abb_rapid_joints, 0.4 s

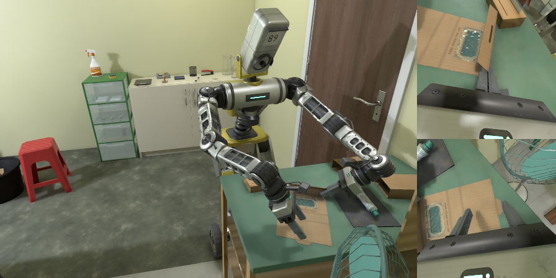R joints 69 13 -44 42 -109 73 -42, 666 -100 41, 28 50 -82, 85 -53 -4, 68. L joints 68 11 -47 33 -87 104 -104, 531 85 19, -39 -64 -67, -85 53 -1, 1. Torso joints 340. Base. Camera 1185 -507 638, -87 22 -44, 26 96 -4
T_ROB_R: MoveAbsJ [69.2,12.7,-44.5,41.5,-109.4,73.2,-42.1], vmax, fine, tool0;
T_ROB_R: g_MoveTo 67.5;
T_ROB_L: MoveAbsJ [67.5,11.4,-47.0,32.5,-86.7,103.5,-103.8], vmax, fine, tool0;
T_ROB_L: g_MoveTo 0.6;
Set_torso [339.6];
Set_base [0.0,0.0,0.0];

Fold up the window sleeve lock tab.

T_ROB_R: MoveAbsJ [69.3,12.6,-44.5,41.3,-109.3,73.1,-42.1], vmax, fine, tool0;
T_ROB_L: MoveAbsJ [67.9,10.8,-47.5,30.9,-87.1,103.8,-104.8], vmax, fine, tool0;
T_ROB_L: g_MoveTo 0.0;
